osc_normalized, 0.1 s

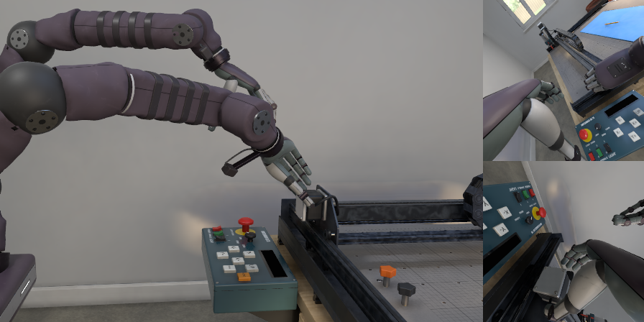R 785 -1 887, 66 -4 -75, 5 100 0, 83, tips 15 -7 139, 21 91 141, 4 91 141, -12 93 136, -27 95 121. L 670 152 1013, 0 0 -100, -100 0 0, 114, tips 15 24 137, 21 -109 141, 4 -109 140, -13 -110 136, -28 -111 118. Camera 499 -970 1156, 15 97 -19, 99 -15 3

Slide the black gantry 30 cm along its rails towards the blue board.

[0.000, 0.000, 0.000, 0.000, 0.000, 0.000, -0.47, 0.000, 0.000, 0.000, 0.000, 0.000, 0.000, 0.000, 0.000, 0.000, 0.000, 0.000, 0.000, 0.000, 0.000, 0.000, 0.000, 0.000, 0.000, 0.000, 0.000, 0.000, -1.00, 0.000, 0.000, 0.000, 0.000, 0.000, 0.000, 0.000, 0.000, 0.000, 0.000, 0.000, 0.000, 0.000, 0.000, 0.000]
